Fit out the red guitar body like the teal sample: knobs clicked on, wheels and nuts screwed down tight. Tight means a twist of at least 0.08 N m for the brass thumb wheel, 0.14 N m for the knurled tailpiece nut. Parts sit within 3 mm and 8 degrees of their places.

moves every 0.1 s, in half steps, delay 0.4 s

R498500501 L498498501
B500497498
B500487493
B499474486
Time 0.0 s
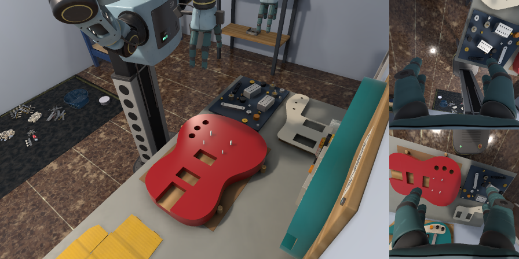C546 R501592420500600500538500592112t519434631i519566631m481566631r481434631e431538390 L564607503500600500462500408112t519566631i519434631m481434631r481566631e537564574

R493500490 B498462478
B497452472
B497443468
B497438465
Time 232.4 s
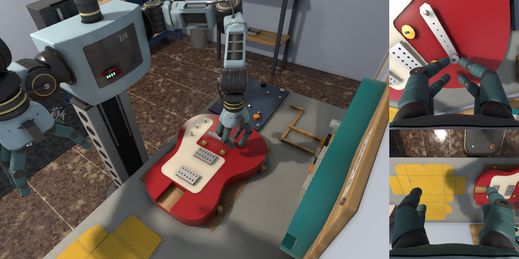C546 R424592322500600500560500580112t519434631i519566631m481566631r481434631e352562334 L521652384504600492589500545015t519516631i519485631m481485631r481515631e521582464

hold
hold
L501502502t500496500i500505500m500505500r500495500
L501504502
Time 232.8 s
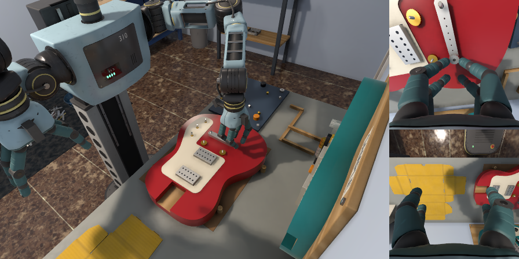C546 R424592322500600500560500580112t519434631i519566631m481566631r481434631e352562334 L521652385505600493577500563015t519516631i519485631m481485631r481515631e521582464

L499506503t500496500i500505500m500505500r500495500
L499508503500504500500t500496500i500505500m500505500r500495500
L496506502500524500500t500496500i500505500m500505500r500495500
L494506500500550500500t500495500i500506500m500505500r500495500
L488508498500586500500t500494500m500504500
L484508498500616500500t500494500i500506499
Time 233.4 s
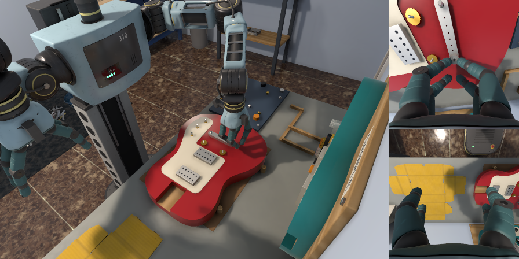C546 R424592322500600500560500580112t519434631i519566631m481566631r481434631e352562334 L522652384505600493577500563008t519512631i519489631m481489631r481511631e521582464

L480510500499636498500t500497498i500506497m500506497r500494497
L477510503497646499500t500492495i500513493m500513493r500487493e501510497
L477510507498650501500t500488493i500520489m500519489r500481489
L479508511498652501500t500487493i500521489m500520489r500480489
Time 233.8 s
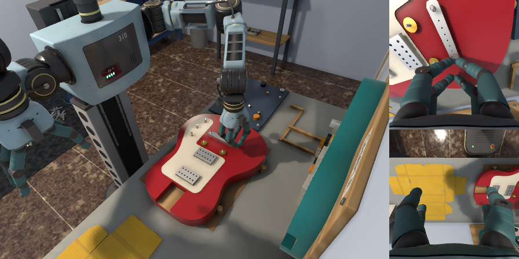C546 R423592322500600500560500580112t519434631i519566631m481566631r481434631e352562334 L521652384504600492589500545002t519510632i519491632m481493632r481507632e521583464

L481508517498652501500m500519489
L484508518498652501500
L487508521498652501500
L492508523500652500500
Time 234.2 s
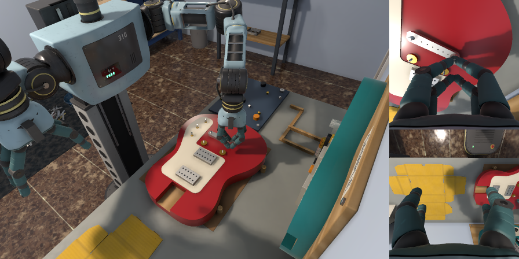C546 R423592322500600500560500580112t519434631i519566631m481566631r481434631e352562334 L517652384497600492593500462002t519510631i519492631m481495631r481505631e521584464

L495508524500652500500
L499508524500652500500
L504508524499652503500
L507508523499652503500
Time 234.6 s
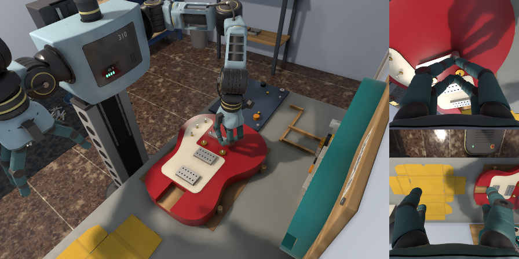C546 R424592322500600500560500580112t519434631i519566631m481566631r481434631e352562334 L515652387492600497535500406002t519510631i519492631m481495631r481505631e522586464

L512508519501652502500
L513508516501652502500
Re503498501 L516508513503652501500e498496496
L519508509503652501500
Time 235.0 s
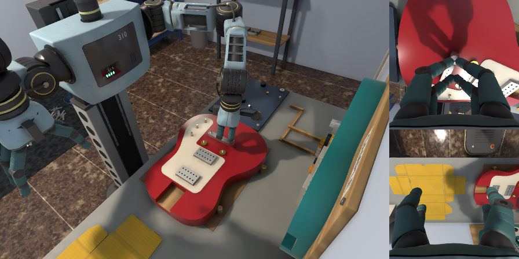C546 R424592322500600500560500580112t519434631i519566631m481566631r481434631e352562334 L515652390493600503465500406002t519510631i519492631m481495631r481505631e522586464

L519506505503652501500
L520506500503652501500
L518508497501652502500
L517508493500652500500
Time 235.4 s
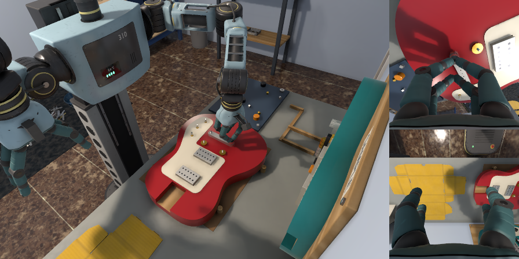C546 R424592322500600500560500580112t519434631i519566631m481566631r481434631e352562334 L517652392498600507407500462002t519510631i519492631m481495631r481505631e522586464

L513506490502652499500
L510506487502648499500
L508506488502628499500
L504506490502602499500
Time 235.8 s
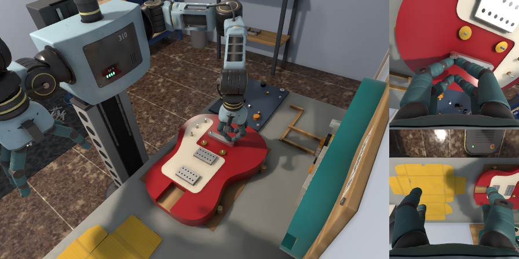C546 R424592322500600500560500580112t519434631i519566631m481566631r481434631e352562334 L521653392505600506414501551002t519510631i519492631m481495631r481505631e522585464

L502506495502566499500
L500506500
hold
hold
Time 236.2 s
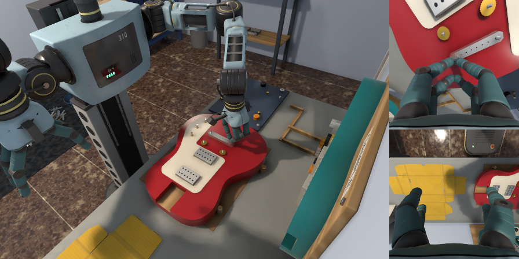C546 R424592322500600500560500580112t519434631i519566631m481566631r481434631e352562334 L523653389508600502467501594002t519510631i519492631m481495631r481505631e522586464

hold
hold
L500504504t500488495i500518491m500516491r500484491
L500502504t500495498i500509496m500506496r500494496
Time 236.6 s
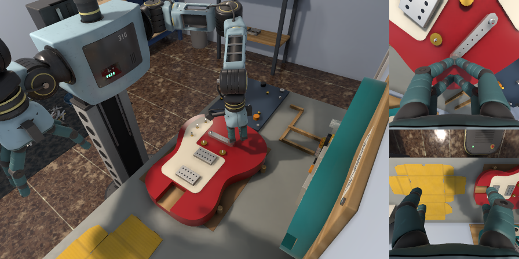C546 R423592322500600500560500580112t519434631i519566631m481566631r481434631e352562334 L523653388508600500494501600002t519510631i519492631m481495631r481505631e522586464

L500498504t500502500i500497499m500495499r500505499
L500496506500498500500t500505500i500493500m500491500r500509500
L499496509500478500500t499506501i500493501
L498496512500452500500i500495501m500494501r500506501
L495496515500414500500t500502500e498494496
L492498518500384500500e498492496
L489498520500364500500
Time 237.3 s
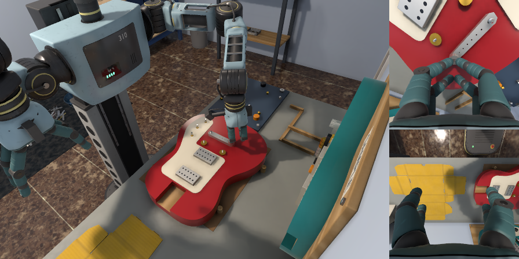C546 R424592322500600500560500580112t519434631i519566631m481566631r481434631e352562334 L523653388508600500494500600005t519511630i519490630m481491630r481509630e522586464

L486500519500356500500
L483500516500352500500
L479500511500350500500t500499500
L477500507500350500500
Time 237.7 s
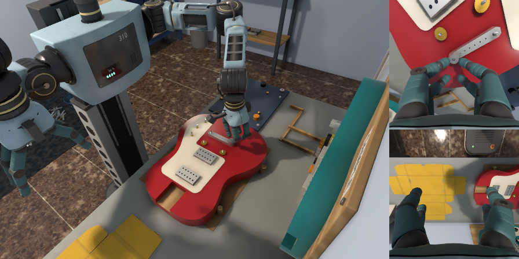C546 R424592322500600500560500580112t519434631i519566631m481566631r481434631e352562334 L523652390508600503458500591014t519516631i519485631m481485631r481515631e522585464

L477500503500350500500
L478500498501350502500
L481498495501350502500e499500498
L481498491501350502500e498494496
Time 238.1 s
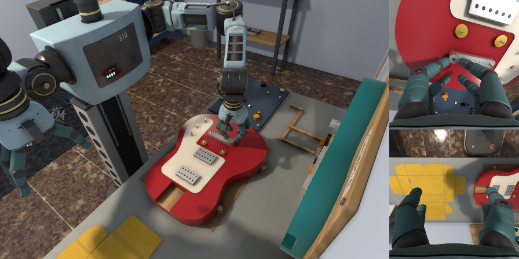C546 R424592322500600500560500580112t519434631i519566631m481566631r481434631e352562334 L520652392503600508406500533015t519515631i519485631m481485631r481515631e522585464

L484498487500350500500e500498500
L487500484500350500500e499498498
L490500482500350500500
L497500482500350500500
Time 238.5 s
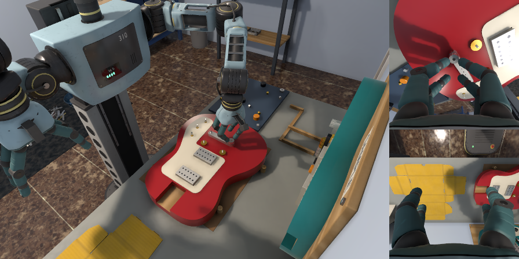C546 R424592322500600500560500580112t519434631i519566631m481566631r481434631e352562334 L516652392495600507417500444014t519515631i519485631m481485631r481515631e522585464

L501498482500352500500
L506498482500352500500
L508498484500350500500
L514500486498350501500
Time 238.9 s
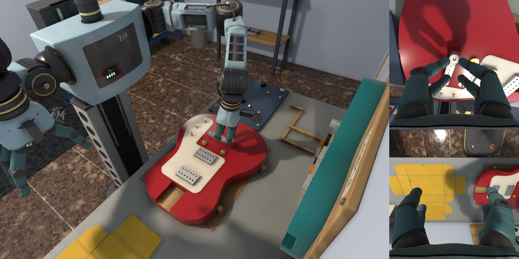C546 R424592322500600500560500580112t519434631i519566631m481566631r481434631e352562334 L514652389491600501484500401014t519515631i519485631m481485631r481515631e522585464

L517500489498350501500
L518500492498350501500
L520498496500350500500e498488494
L520498500500350500500e497484493
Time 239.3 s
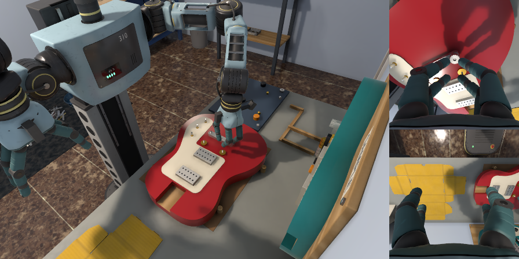C546 R424592322500600500560500580112t519434631i519566631m481566631r481434631e352562334 L515652385493600495561500421014t519515631i519485631m481485631r481515631e522585464

L521498504500354500500e497484493
L518498508500374500500e498490494
L513500510498400501500e498490496
L508500508498436501500e499496498
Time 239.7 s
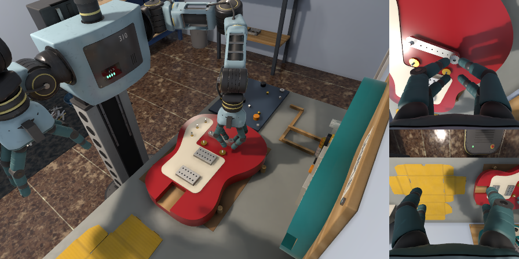C546 R424592322500600500560500580112t519434631i519566631m481566631r481434631e352562334 L518652384499600491600500491014t519515631i519485631m481485631r481515631e521583464

hold
hold
L499498503500496500500
hold
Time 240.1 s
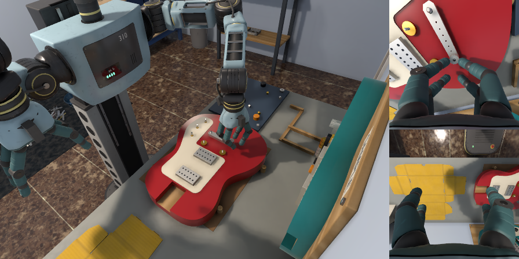C546 R424592322500600500560500580112t519434631i519566631m481566631r481434631e352562334 L521652384505600492586500551014t519515631i519485631m481485631r481515631e521581464

hold
hold
L502502504t500496500i500506500m500505500r500495500
L502506504
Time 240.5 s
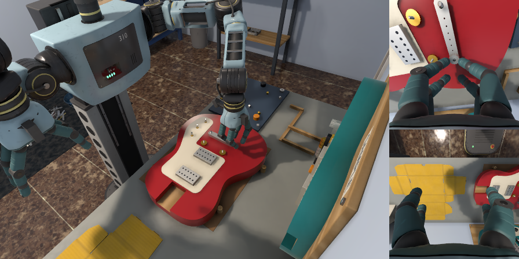C546 R424592322500600500560500580112t519434631i519566631m481566631r481434631e352562334 L521652385505600493578500563014t519515631i519485631m481485631r481515631e521581464

L502508504t500496500i500506500m500505500r500495500
L499508503500504500500t500496500i500506500m500505500r500495500
L496508502500524500500t500495500i500506499m500505500r500495500
L493508499500550500500t500495500i500506499m500505500r500495500
L488510498500586500500t500499500i500503499m500501500r500499500
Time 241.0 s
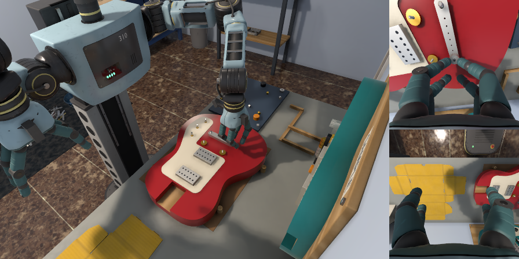C546 R424592322500600500560500580112t519434631i519566631m481566631r481434631e352562334 L521652385505600493577500563007t519511631i519489632m481489631r481511631e521581464

L483510496500616500500t500495497i500509496m500508496r500493496
L480510500499636498500t500490495i500516492m500515492r500486492
L477510503499646498500t500487493i500521489m500519489r500482489
L479508507497650499500r500483491
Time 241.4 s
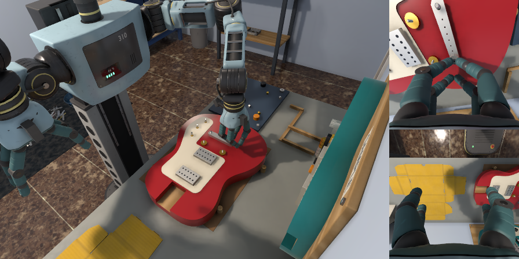C546 R423592322500600500560500580112t519434631i519566631m481566631r481434631e352562334 L521652384504600492586500551002t519509632i519491632m481493632r481507632e521582464

L479508511498652501500m500517490r500483491
L482508514498652501500
L484508518498652501500
L487508521500652500500e499506498
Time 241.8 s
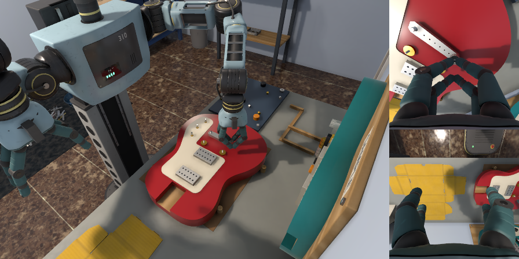C546 R423592322500600500560500580112t519434631i519566631m481566631r481434631e352562334 L518652384500600491600500492002t519510631i519492631m481495631r481505630e521583464

L490508524500652500500e500506500
L495508524500652500500e499502498
L499508524501652502500
L503508523501652502500
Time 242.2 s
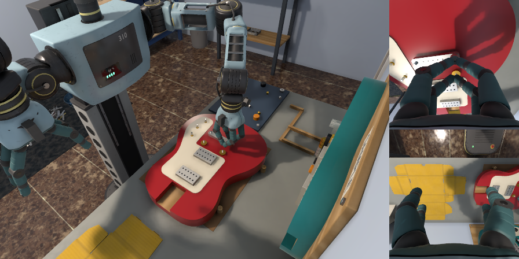C546 R424592322500600500560500580112t519434631i519566631m481566631r481434631e352562334 L515653386494600495562500421002t519510631i519492631m481495630r481505630e522585464

L507508521501652502500
L510508520501652502500
L514508518501652502500
L516508513501652502500
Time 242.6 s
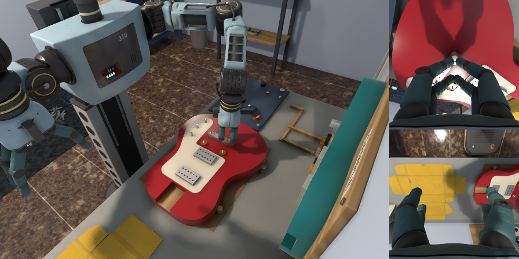C546 R424592322500600500560500580112t519434631i519566631m481566631r481434631e352562334 L515653389493600502474500403002t519510631i519492631m481495630r481505630e521585464

L517508510503652501500
L518508506503652501500
L518508501503652501500e498498496
L518508497503652501500e498496496
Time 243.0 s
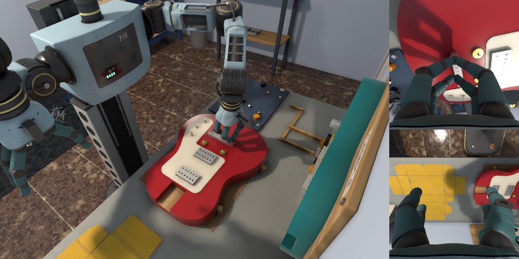C546 R424592322500600500560500580112t519434631i519566631m481566631r481434631e352562334 L516653392497600506417501444002t519510631i519492631m481495630r481505630e521586464

L517508493503652501500
L513508490502652499500
L511508489502648499500
L506508489502628499500
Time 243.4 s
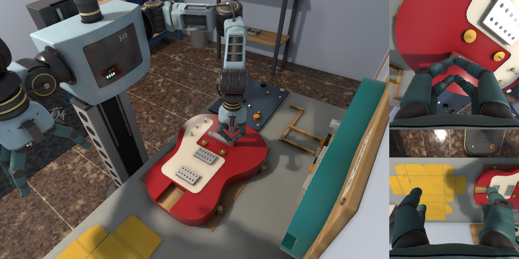C546 R424592322500600500560500580112t519434631i519566631m481566631r481434631e352562334 L520653392503600507405501533002t519510631i519492631m481495630r481505630e522585464

L505508491502602499500
L502508495502566499500
hold
hold
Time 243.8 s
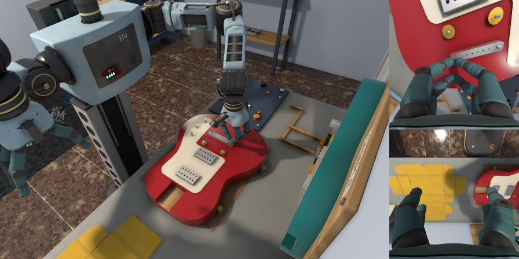C546 R423592322500600500560500580112t519434631i519566631m481566631r481434631e352562334 L523653390508600503450501587002t519510631i519492631m481495630r481505630e522585464

L500508504
hold
hold
L500504506t500488495i500518491m500515492r500486492
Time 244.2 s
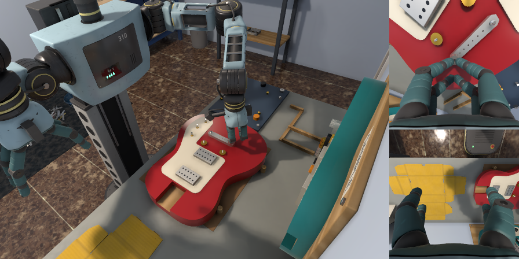C546 R423592322500600500560500580112t519434631i519566631m481566631r481434631e352562334 L523653388508600499494501600002t519510631i519492631m481495630r481505630e522585464

L500502506t500495498i500508496m500505497r500495497
L500500506t500502500i500497499m500494500r500506500
L500496506502498499500t500505501i500493500m500490501r500509501
L499496509502478499500t499507501i500493500
L498496510500452500500i500494501
L495498513500414500500t500502500i500498500m500498500
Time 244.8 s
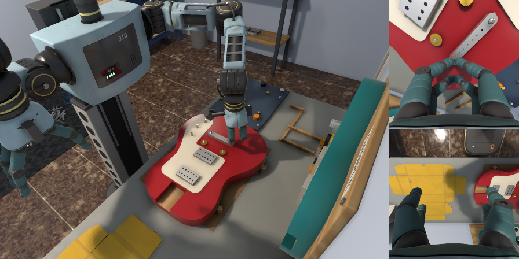C546 R424592322500600500560500580112t519434631i519566631m481566631r481434631e352562334 L523653388508600499495501600002t519510631i519491631m481494630r481506630e522585464

L492498516500384500500
L489500520500364500500t500499500
L486500519500356500500e498494496
L483500516500352500500e499498498
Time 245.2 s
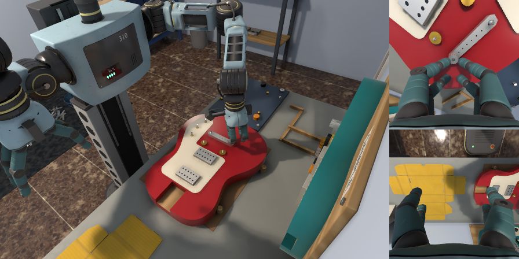C546 R424592322500600500560500580112t519434631i519566631m481566631r481434631e352562334 L523652389508600501480500598015t518516631i519485631m481485631r481514631e522585464

L479498513500350500500e499498498
L477498507500350500500e499500498
L477498503500350500500
L478500498500350500500
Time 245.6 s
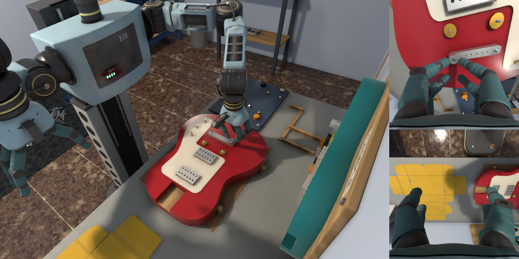C546 R424592322500600500560500580112t519434631i519566631m481566631r481434631e352562334 L521652392505600506420500560014t518515631i519485631m481485631r481515631e521585464

L481500495500350500500
L482500492500350500500
L484500487500350500500
L487500484498350501500
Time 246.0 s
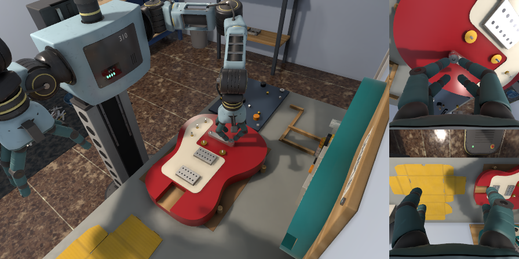C546 R424592322500600500560500580112t519434631i519566631m481566631r481434631e352562334 L518652393499600508402500482014t518515631i519485631m481485631r481515631e521585464

L490500482498350501500
L497498482498350501500e500494500
L501498482499350503500
L506498482501350502500
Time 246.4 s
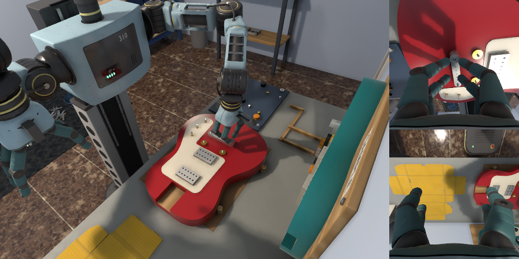C546 R424592322500600500560500580112t519434631i519566631m481566631r481434631e352562334 L515652391494600505438500422014t518515631i519485631m481485631r481515631e522585464

L510498483501352502500
L514498486500352500500
L516500487500350500500
L517500493500350500500
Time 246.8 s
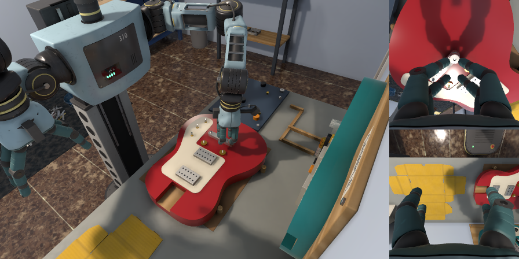C546 R424592322500600500560500580112t519434631i519566631m481566631r481434631e352562334 L514652387492600497525499403014t518515631i519485631m481485631r481515631e522585464

L520500496500350500500
L520498502500350500500e498484494
L521498504498354501500
L518498508498374501500
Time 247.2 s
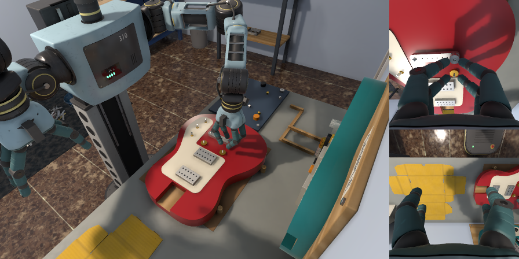C546 R424592322500600500560500580112t519434631i519566631m481566631r481434631e352562334 L516652385495600493582500443014t518515631i519485631m481485631r481515631e522584464

L512500508500400500500
L508500508500436500500
hold
hold
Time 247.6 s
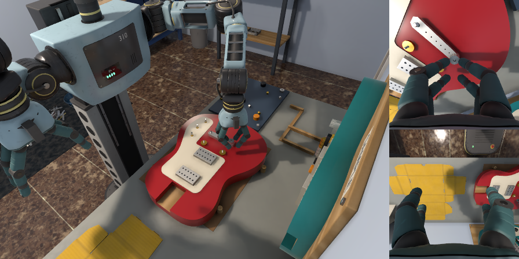C546 R424592322500600500560500580112t519434631i519566631m481566631r481434631e352562334 L520652384503600492595500531014t518515631i519485631m481485631r481515631e521581464

hold
hold
hold
L499502503t500494500i500504500m500505500r500495500
